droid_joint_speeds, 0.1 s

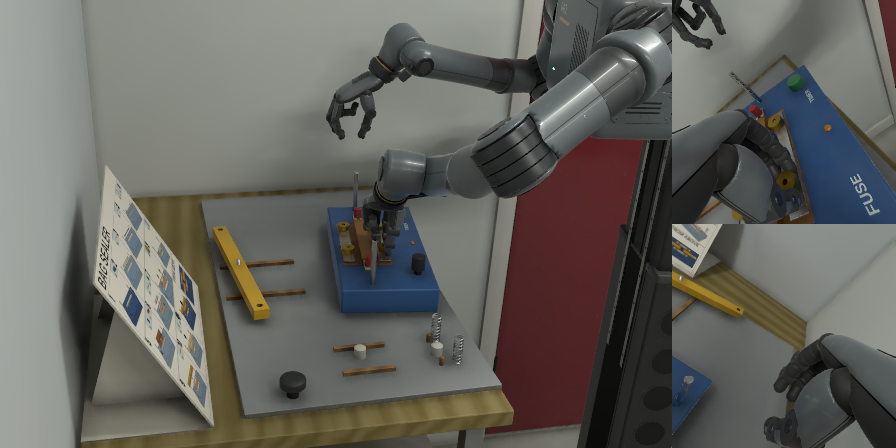R joints -12 43 -4 129 26 -71 26, 480 -330 208, 0 -1 -100, 100 -1 0, 27, tips 17 25 123, 25 68 124, 6 69 124, -13 40 66. L joints 56 47 -94 112 47 -29 13, 424 -28 90, 1 1 -100, -20 98 0, 16, tips 16 -30 123, 25 -62 125, 6 -63 124, -13 -41 57. Torso joints 851. Base. Camera 591 1430 840, -4 -90 -44, -100 3 3

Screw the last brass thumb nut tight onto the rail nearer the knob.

[0.01, 0.00, 0.00, 0.01, 0.00, -0.01, 0.01, 0.72, 0.000, 0.000, 0.000, 0.000, 0.000, 0.000, 0.000, 0.000, 0.000, 0.000, 0.000, 0.000, 0.69, -0.25, -0.29, -0.28, 2.25, 0.06, -2.42, 0.98, 0.000, 0.000, 0.000, 0.000, 0.000, 0.000, 0.000, 0.000, 0.000, -0.001, -0.010, -0.015, -0.003, 0.000, 0.000, 0.00]
